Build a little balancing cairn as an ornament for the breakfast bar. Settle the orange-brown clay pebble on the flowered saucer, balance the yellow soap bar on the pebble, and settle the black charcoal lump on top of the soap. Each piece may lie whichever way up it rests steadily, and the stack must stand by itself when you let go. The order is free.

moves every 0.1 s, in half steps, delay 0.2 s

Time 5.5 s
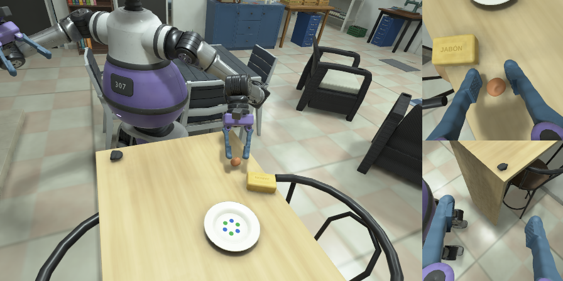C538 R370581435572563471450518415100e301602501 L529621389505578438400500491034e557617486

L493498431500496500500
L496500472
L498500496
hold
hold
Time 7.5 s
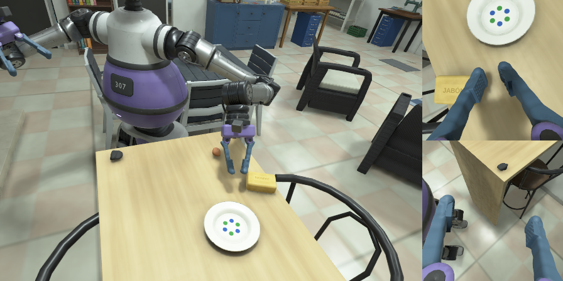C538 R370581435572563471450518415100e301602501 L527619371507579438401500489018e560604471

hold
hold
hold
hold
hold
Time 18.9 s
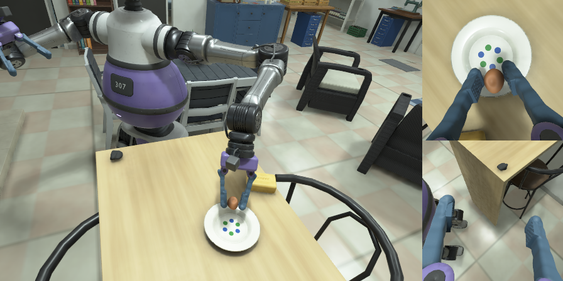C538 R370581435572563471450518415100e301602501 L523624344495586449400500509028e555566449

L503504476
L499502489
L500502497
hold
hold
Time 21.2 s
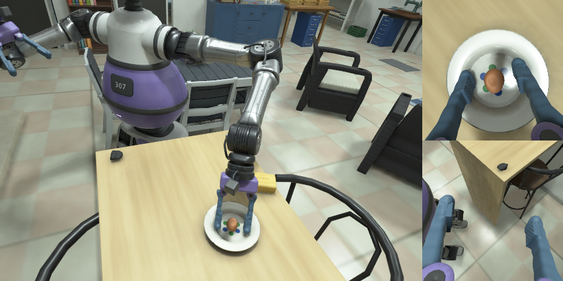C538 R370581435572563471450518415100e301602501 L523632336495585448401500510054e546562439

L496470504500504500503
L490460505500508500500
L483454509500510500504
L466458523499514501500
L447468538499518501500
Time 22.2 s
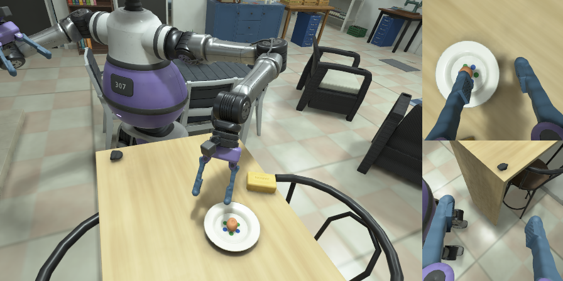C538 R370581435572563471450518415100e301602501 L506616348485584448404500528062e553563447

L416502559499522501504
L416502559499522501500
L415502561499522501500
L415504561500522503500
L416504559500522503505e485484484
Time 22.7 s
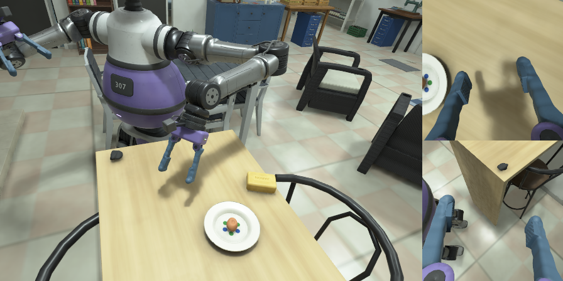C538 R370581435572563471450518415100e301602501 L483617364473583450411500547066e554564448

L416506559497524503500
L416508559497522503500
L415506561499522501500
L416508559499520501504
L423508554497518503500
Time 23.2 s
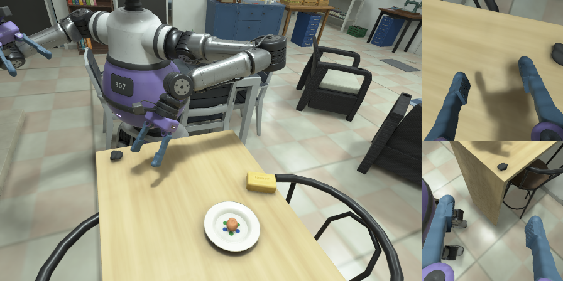C538 R370581435572563471450518415100e301602501 L460618381462581455423499564071e549558444

L432510551500516503500e463482469
L444508541500514503500e465486473
L458506532499510501500e472486480
L471504523
L484502512500504500500
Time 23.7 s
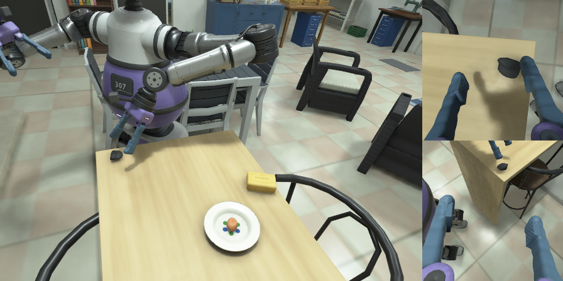C538 R370581435572563471450518415100e301602501 L440620395455580461434499575075e538550435

L493502505
hold
L500500500
hold
L499502499
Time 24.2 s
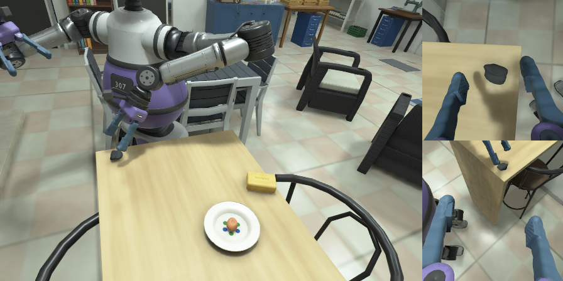C538 R370581435572563471450518415100e301602501 L435621398453580462437500578075e535548433

L497510497
L494518495500498500500
L491530489
L488540486499498501500
L491540492e476506481
L497534497500498500500e480496487
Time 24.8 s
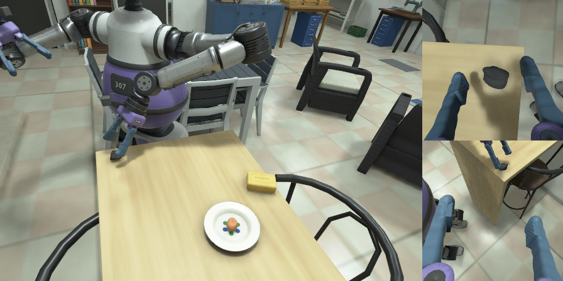C538 R370581435572563471450518415100e301602501 L434626396454580462436500577075e532549430

L500524500e484500491
L500514500
L500506500
hold
hold
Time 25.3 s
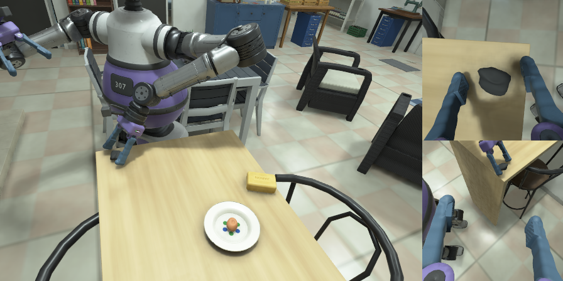C538 R370581435572563471450518415100e301602501 L433633396454580461435500576075e528550427

L500500500500500500465
hold
hold
hold
hold
hold
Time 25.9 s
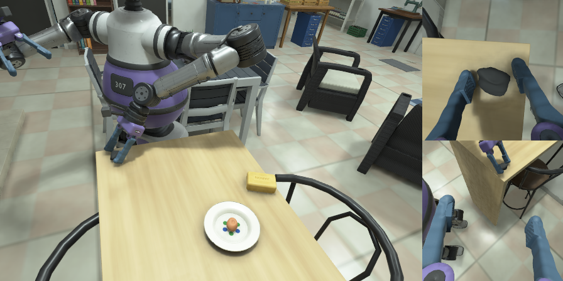C538 R370581435572563471450518415100e301602501 L433633396454580461435500576053e528550427

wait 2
L500488500
L500476500
L503470500
L507466498500496500500
L511458497500492500500
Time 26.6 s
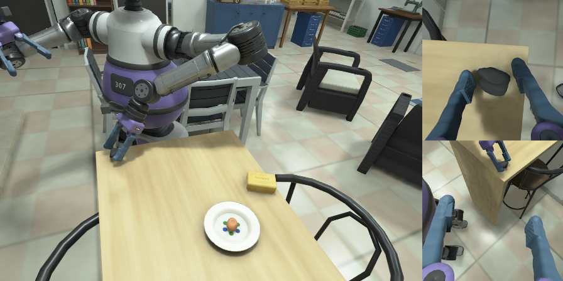C538 R370581435572563471450518415100e301602501 L433630396454580461435500576053e528549428

L520450496500490500500
L542454492500486500500
L566464484500482500500
L585478481500482500500
L598490479501482499500
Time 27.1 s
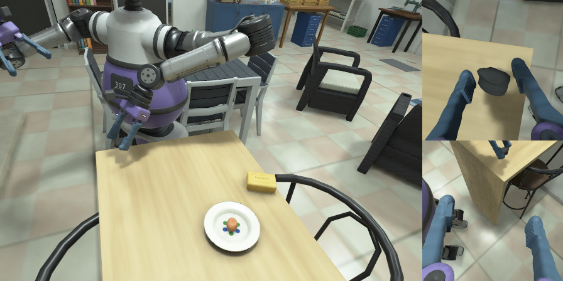C538 R369581435572563471450518415100e301602501 L440618394458579457428500569053e535545435

L604498478501480499500
L604502478500478497500
L604504478499478499500
L604504478499478499500e535662562
L604506478501478499500e513646557
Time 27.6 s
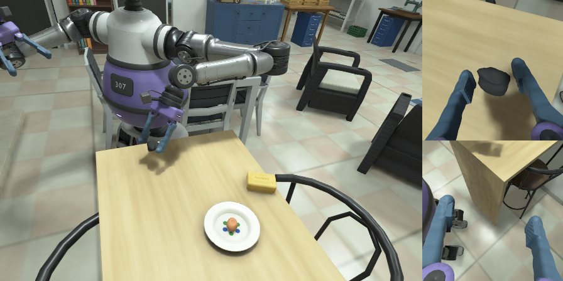C538 R370581435572563471450518415100e301602501 L467616389466580450417499555053e556565451

L607506478501478499500e500612554
L607504478500478497500
L609506478500476497500
L608506477500476497500
L608506477500478497500
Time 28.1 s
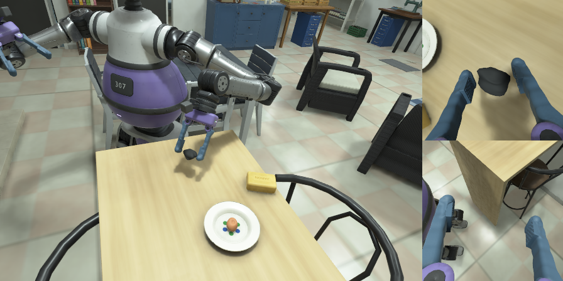C538 R370581435572563471450518415100e301602501 L495617383476580445408498539053e560601467

L608506477500478497500
L607506478500478497500
L600506480500480497500
L591506483501484499500e503502514
L574506487500486500500
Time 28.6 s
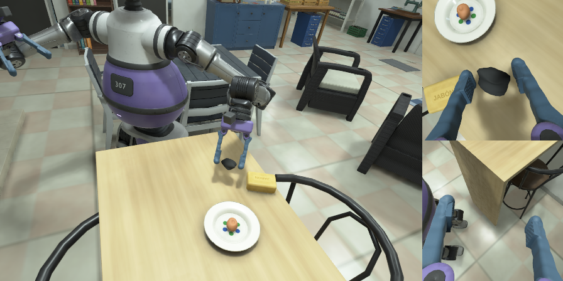C538 R370581435572563471450518415100e301602501 L524619377487580441402499520053e558611475

L556504489499490499500
L538502491499494499500
L524502495500496500500
hold
L503500500
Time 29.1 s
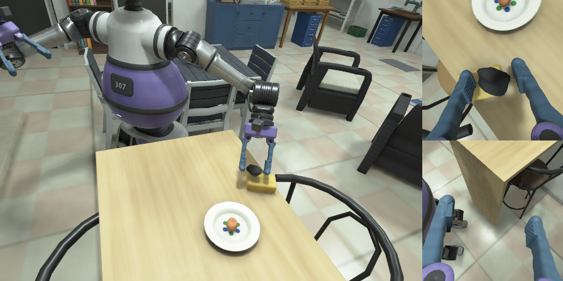C538 R370581435572563471450518415100e301602501 L540620374493580440401499511053e558612477

hold
hold
L510506498
L520510496
L524516497
L524520497
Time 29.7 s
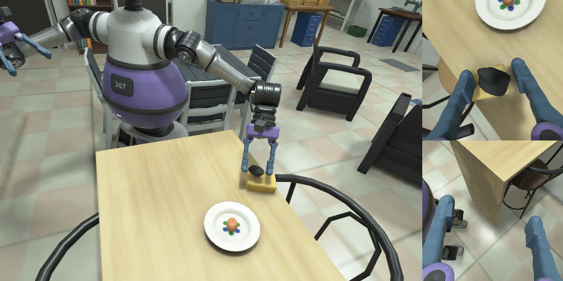C538 R370581435572563471450518415100e301602501 L542620374493580440401499510053e558612477

L515520498
L506514500
hold
L500502500500502500540
L500500500500502500540
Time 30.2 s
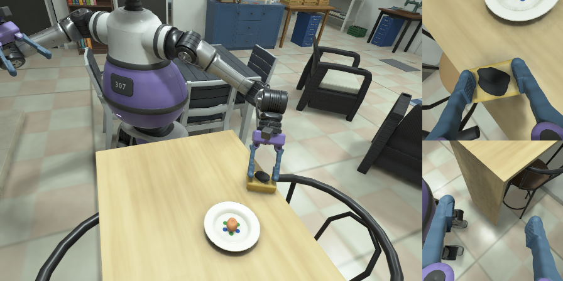C538 R370581435572563471450518415100e301602501 L546625373493580440401499510053e558614479

L500500500500500500540
L500500500500500500537
hold
hold
hold
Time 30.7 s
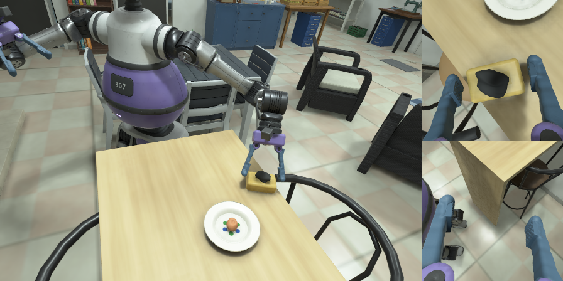C538 R370581435572563471450518415100e301602501 L546625374493580440401499511092e558614479

hold
hold
hold
L501504493496500499500
L501510487490500499500
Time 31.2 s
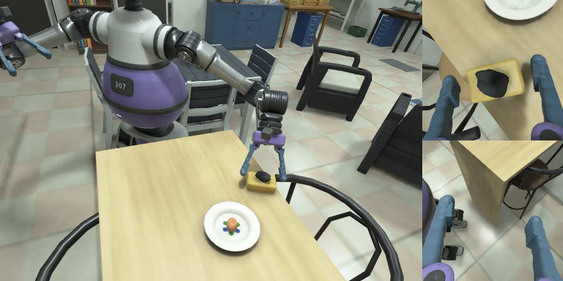C538 R370581435572563471450518415100e301602501 L546625374493580440401499511100e558614479

L502518489
L503522494
L501520499
L500512500
L500506500
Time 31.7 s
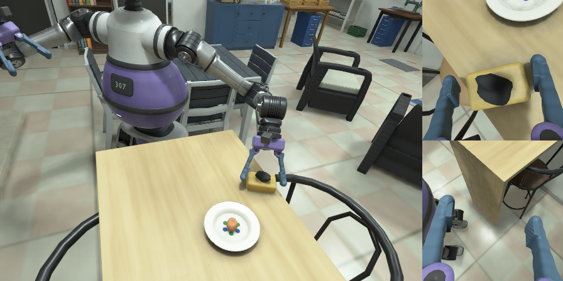C538 R370581435572563471450518415100e301602501 L547629371493577437401500511100e557616480

hold
hold
L500498500499500499478
hold
L500500500
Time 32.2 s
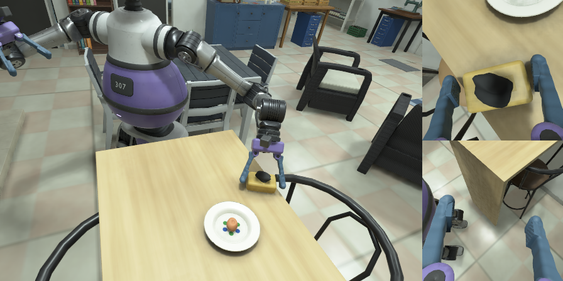C538 R370581435572563471450518415100e301602501 L547631371493577437401500511100e556617481

hold
hold
hold
L500490500
L500480500
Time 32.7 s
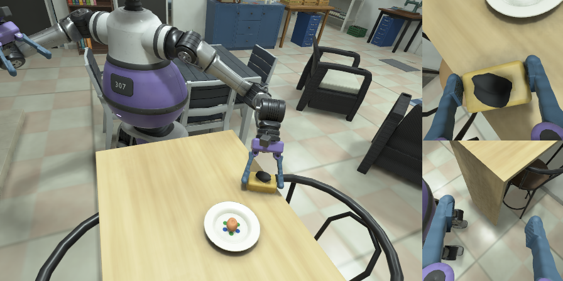C538 R370581435572563471450518415100e301602501 L547630371493577436401501511089e556617481

L499472499
L496468496
L494460492
L489456485
L480460468
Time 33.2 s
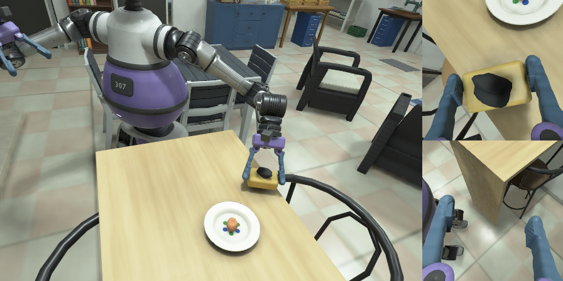C538 R370581435572563471450518415100e301602501 L547626371493577436401501511089e557615479

L470468453
L459482438
L451492429499500501500
L450502424e506406443
L450508427e503374446
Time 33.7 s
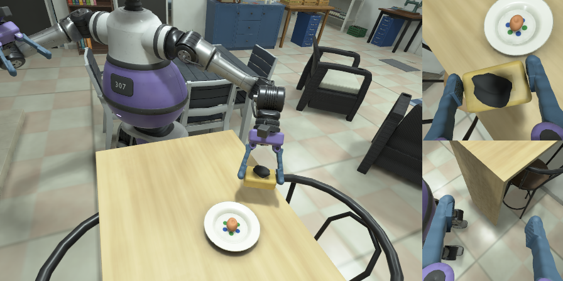C538 R370581435572563471450518415100e301602501 L540617361493577437401501511089e559604468

L456512433e489346444
L463514439e468346441
L469514450
L473516462
L480510474
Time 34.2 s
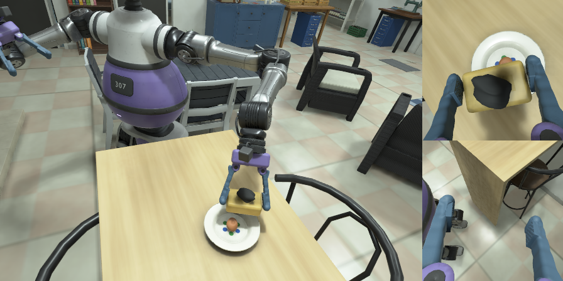C538 R370581435572563471450518415100e301601501 L528619341493577436401500511089e557568452

L488506484
hold
hold
L499500501
hold
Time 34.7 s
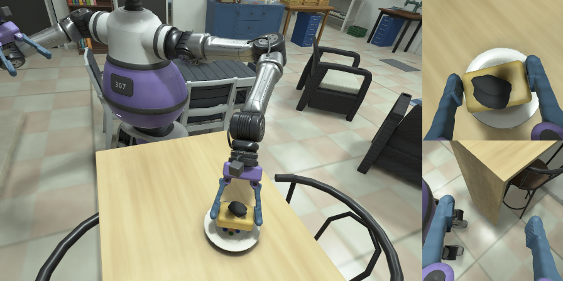C538 R370581435572563471450518415100e301602501 L523621334493577436401500511089e550558444

hold
L500504500
L500508500
L500508500
L500504500
hold
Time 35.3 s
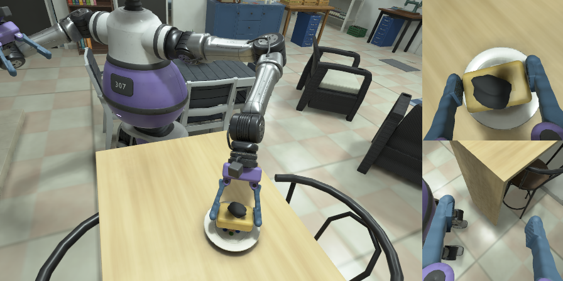C538 R370581435572563471450518415100e301602501 L523623335493577436401500511089e549559444

L501500501
hold
hold
hold
L500500500500500500511
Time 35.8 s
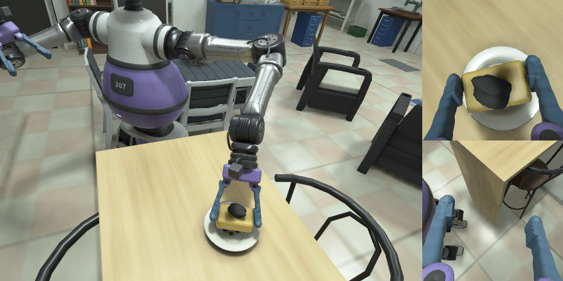C538 R370581435572563471450518415100e301602501 L523623335493577436401500511089e549559444

hold
hold
hold
hold
hold
hold
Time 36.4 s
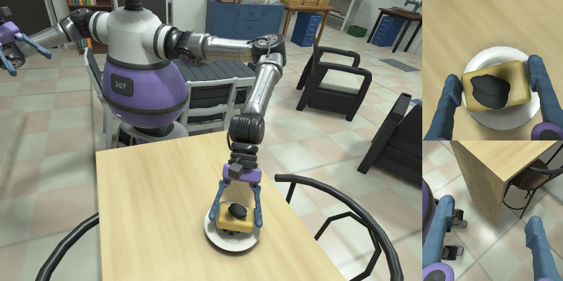C538 R370581435572563471450518415100e301602501 L523623335493577436401500511100e549559444

hold
hold
L499490501
L499476504
L500462508
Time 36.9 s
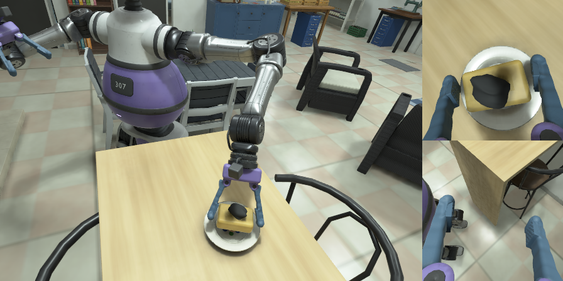C538 R370581435572563471450518415100e301602501 L523623335493577436401500511100e549559444

L502452510
L504448517
L503448527
L505446537
L505444545
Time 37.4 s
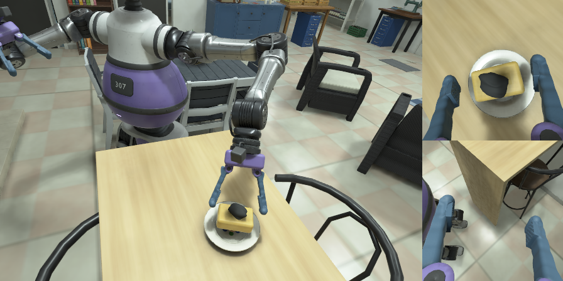C538 R370581435572563471450518415100e301602501 L523613337493577436401500511100e552559448

L503454541
L503464532
L504476522
L503486514
L502494507
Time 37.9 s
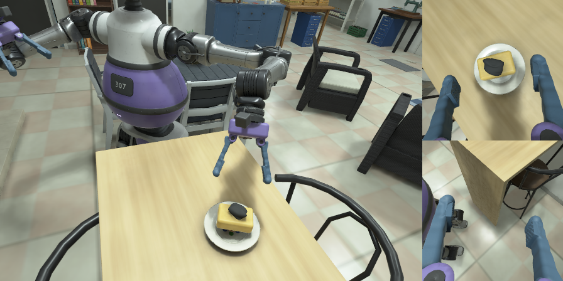C538 R370581435572563471450518415100e301602501 L524599348493576436401500511100e559573455

hold
hold
hold
hold
hold
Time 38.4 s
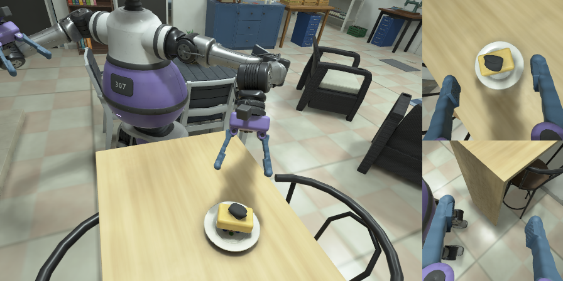C538 R370581435572563471450518415100e301602501 L525597350493577436401500511100e559577455

hold
hold
hold
hold
hold
